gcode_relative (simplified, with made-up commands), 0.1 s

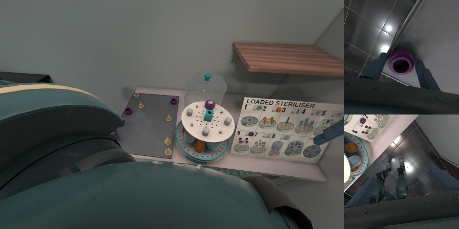R 404 -213 357, 0 0 -100, 0 -100 0, 110. L 144 503 26, 0 0 -100, 76 -65 0, 61. Base. Head 36 49. Camera 92 46 596, 53 39 -75, 59 -80 0

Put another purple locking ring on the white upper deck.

G4 P0
